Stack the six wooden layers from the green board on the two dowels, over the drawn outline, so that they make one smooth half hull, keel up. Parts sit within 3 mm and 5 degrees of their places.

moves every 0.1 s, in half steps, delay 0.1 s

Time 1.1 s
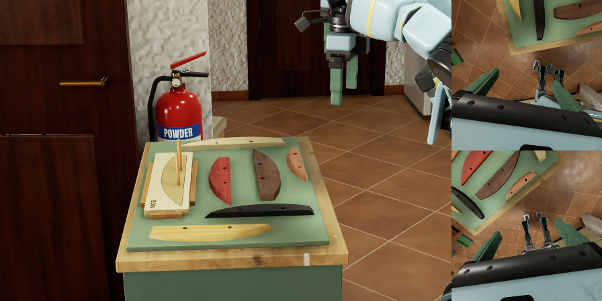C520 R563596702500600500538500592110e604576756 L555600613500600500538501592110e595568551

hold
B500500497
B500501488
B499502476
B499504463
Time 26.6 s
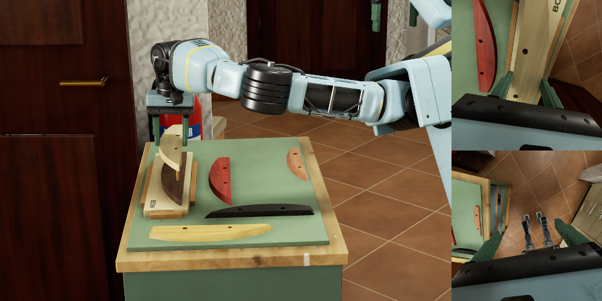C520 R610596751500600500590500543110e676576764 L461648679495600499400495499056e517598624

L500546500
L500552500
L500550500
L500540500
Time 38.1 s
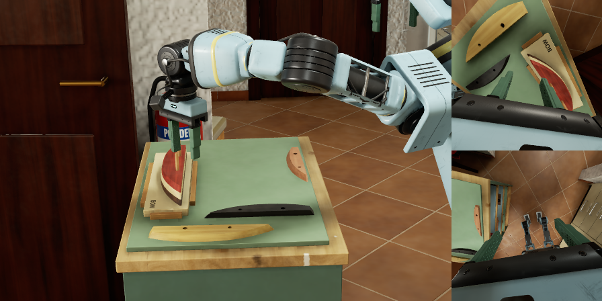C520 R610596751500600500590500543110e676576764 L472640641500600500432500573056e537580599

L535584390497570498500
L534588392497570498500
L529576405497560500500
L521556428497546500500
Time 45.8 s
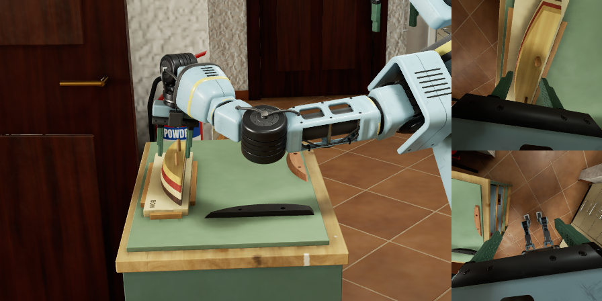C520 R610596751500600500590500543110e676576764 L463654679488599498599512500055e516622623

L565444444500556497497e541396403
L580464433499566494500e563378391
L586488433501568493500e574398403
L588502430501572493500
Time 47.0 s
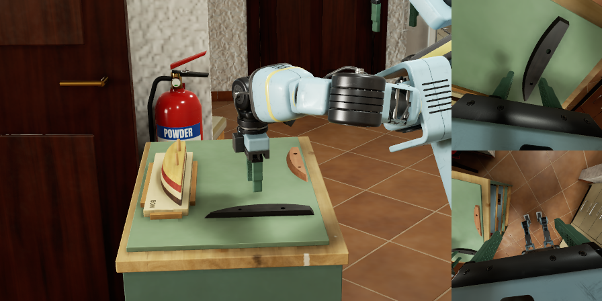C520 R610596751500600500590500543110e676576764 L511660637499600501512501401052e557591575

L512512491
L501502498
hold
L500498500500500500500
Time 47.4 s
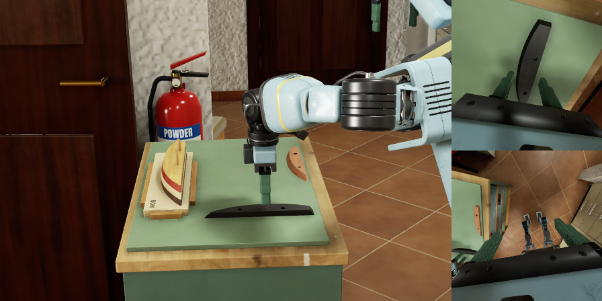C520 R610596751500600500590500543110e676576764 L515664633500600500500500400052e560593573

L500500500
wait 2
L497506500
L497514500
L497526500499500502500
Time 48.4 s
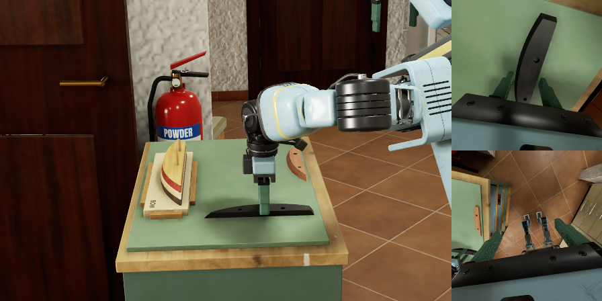C520 R610596751500600500590500543110e676576764 L515671634499600500500500400052e558593574

L501506498500500500487
L500500500
hold
hold
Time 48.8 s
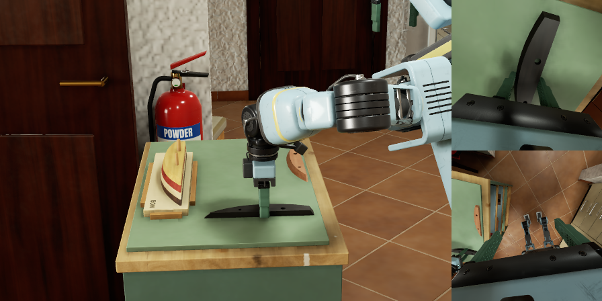C520 R610596751500600500590500543110e676576764 L515673633499600500500500400045e558593574

hold
L499502494500496500500
L499502489500488500500
L498502473498472499500
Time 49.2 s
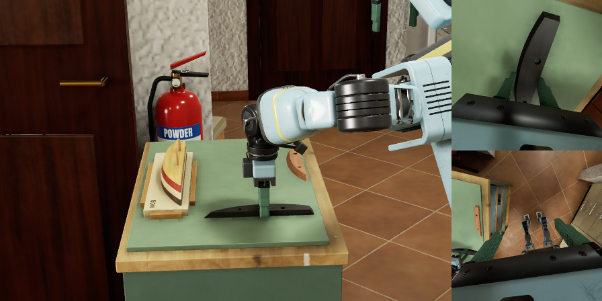C520 R610596751500600500590500543110e676576764 L515672633499600500502500400044e558593574

L495502458498458499500e526496490
L492504448498446499500e530496488
L486506443496440499500e525490491
L482506448496438499500e517490495
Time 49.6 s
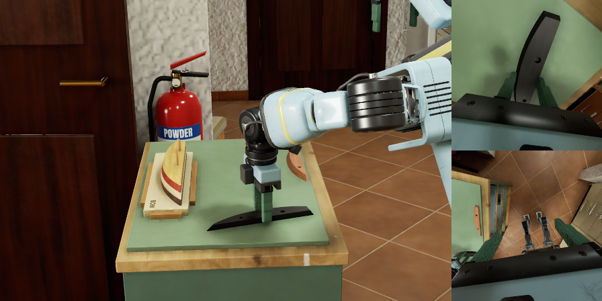C520 R610596751500600500590500543110e676576764 L513672624499600501535501406042e563593572

L477506451498436499500e508496499
L473506453498436499500e502498501
L469506455498436499500
L464506459498436499500
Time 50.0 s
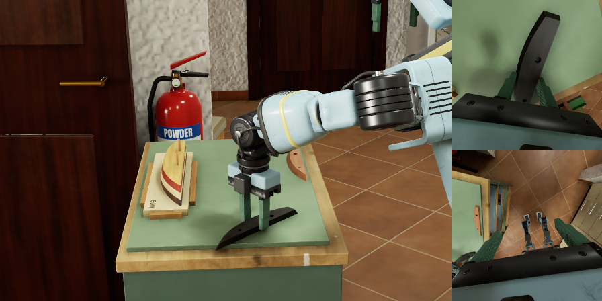C520 R610596751500600500590500543110e676576764 L508672615499600500573501432042e566591571

L458506462500438497500
L453506466500438497500
L449506468498438499500
L447506471498440499500e463508514
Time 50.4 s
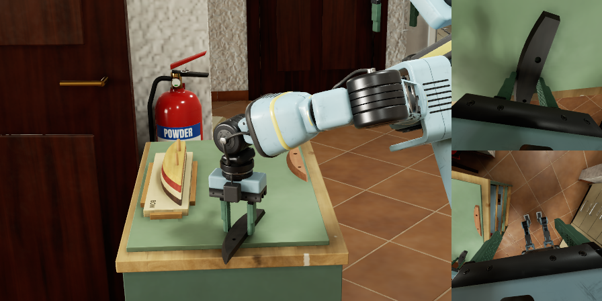C520 R610596751500600500590500543110e676576764 L501672608500600500594500466042e564590572

L443506475498440499500e460512515
L439506480498440499500
L437506483498444499500
L434508484500444497500
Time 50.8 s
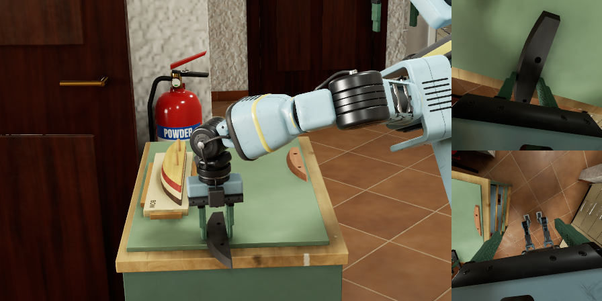C520 R610596751500600500590500543110e676576764 L487672602500600500599500516042e556592575

L431508487501446498500
L429506490500448500500
L432506492500450500500
L442506495500458500500
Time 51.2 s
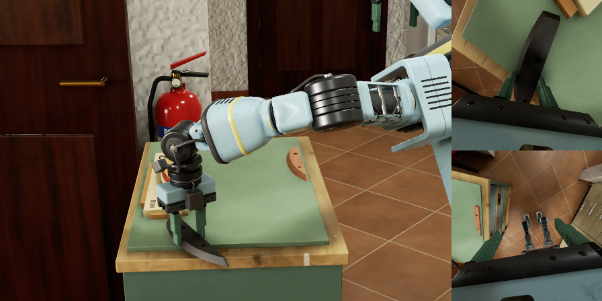C520 R610596751500600500590500543110e676576764 L475672600500600500587500549043e546595581

L456506498500470500500
L474506500500484500500
hold
hold
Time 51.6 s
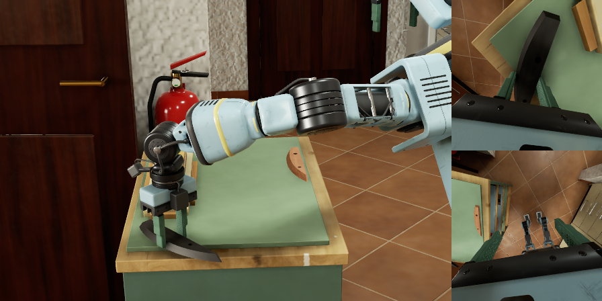C520 R610596751500600500590500543110e676576764 L466672599500600500573500568043e539597586

hold
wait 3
L497506500498500499511
hold
hold
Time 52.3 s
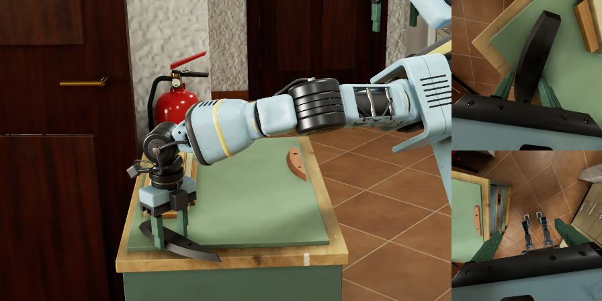C520 R610596751500600500590500543110e676576764 L466672599500600500573500568051e539598587

hold
L502498501503502500500
L503500500505502497500
L504500495510500490500
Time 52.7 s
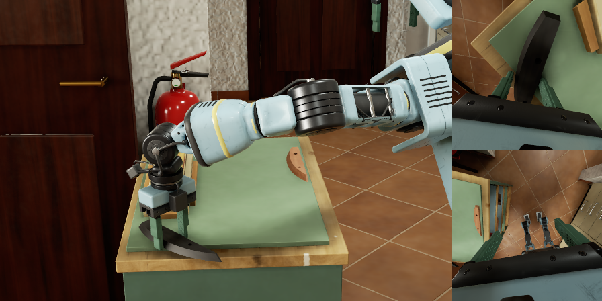C520 R610596751500600500590500543110e676576764 L466673599501600501574499567054e539598587

L505502491516502482500
L506502492518502481500
L504500495513502487500
L504500498508500493500
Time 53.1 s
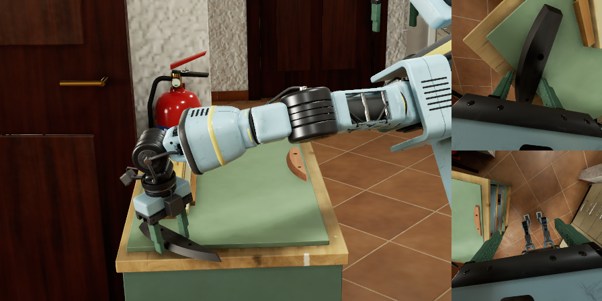C520 R610596751500600500590500543110e676576764 L467673598513599511573483566054e536602589

hold
L500500500500500500460
L499500502500500500460
L499500502500500500460
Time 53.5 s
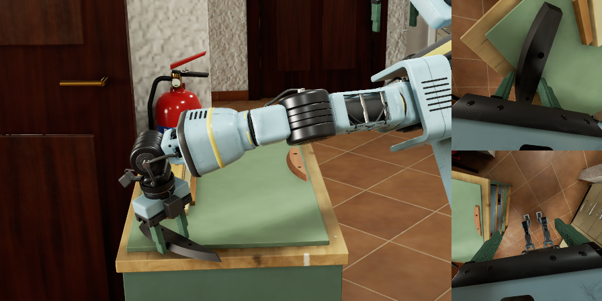C520 R610596751500600500590500543110e676576764 L467673597515598514573480565049e535603589

L500500500500500500490
L500496500500500500490
L500488500500500500490
L502468501
L502444504498502499500
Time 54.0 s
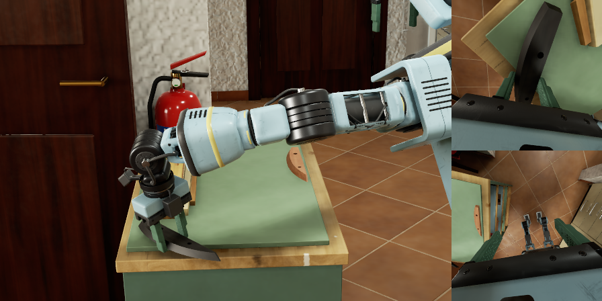C520 R610596751500600500590500543110e676576764 L467672598515598514573480565046e535603589

L501422524500508500500
L502412555500516500500
L504414585500522500500
L504420605500526500500
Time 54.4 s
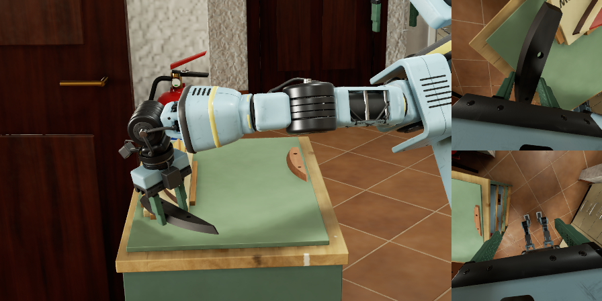C520 R610596750500600500590500543110e676576764 L467656603515598512577480561046e536598590

L504438615501530498500
L505464616501530498500
L505484616500530500500
L505496616500530500500
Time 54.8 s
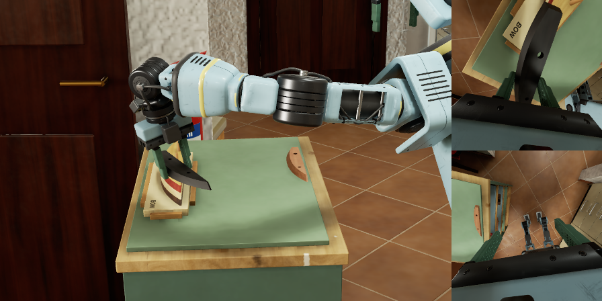C520 R610596751500600500590500543110e676576764 L469643627518598509588480544046e531597596

L505500616500530500500
L504500615500530500500
L502498591500524500500
Re500502500 L502500550501512498500e476542540
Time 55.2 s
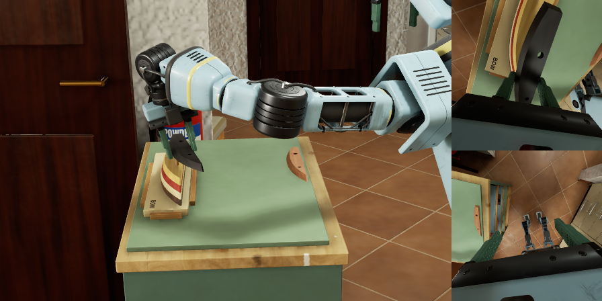C520 R610596751500600500590500543110e676576764 L470643652519598503595480523046e521606608

L501498518503504500500e496508512
Re500500500 L500498510502502501500e499494504
L500498513502504501500e499488504
L500502513e500484503
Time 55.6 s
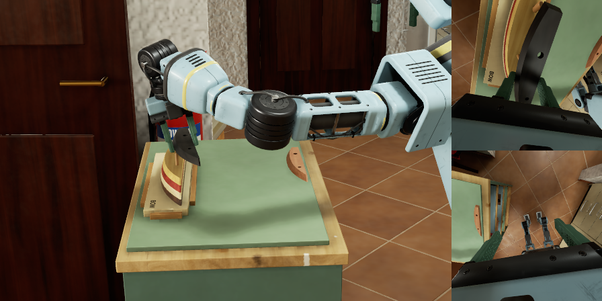C520 R610596751500600500590500543110e676576764 L471643659520598503596480517046e519611614

L500500510500502500500e500474503
L500498510500502500500
L501500511500504500500
L501500511
